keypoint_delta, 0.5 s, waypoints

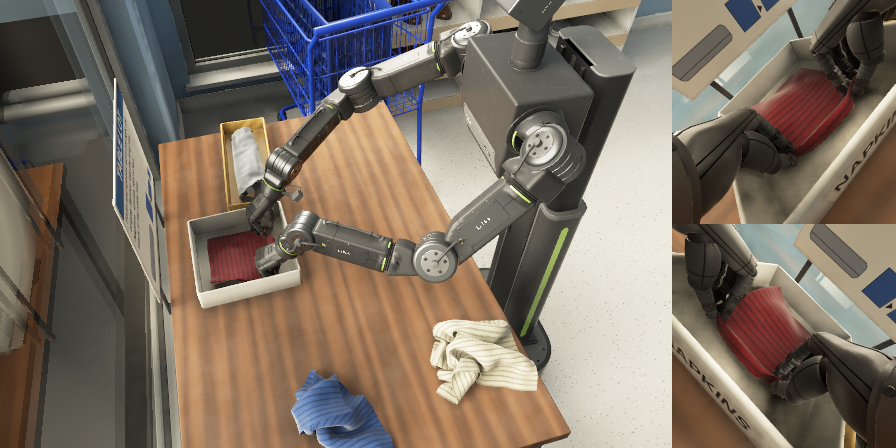R -225 1085 966, 7 99 -8, -88 2 -47, 0, tips 13 28 104, 20 40 105, 3 41 104, -11 38 102, -24 40 92. L -194 1085 847, 1 99 11, 100 -2 0, 0, tips 14 -31 105, 19 -43 106, 4 -44 106, -11 -39 102, -23 -40 92. Base. Camera 1906, -2 74 68, 100 3 0

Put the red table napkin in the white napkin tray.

R490500491538491521539498521t502523490i496487494m500495497r500500500l500500500 L492500503541492500542499500t501475490i496515494m500507497r501502500l500500500 B500500500
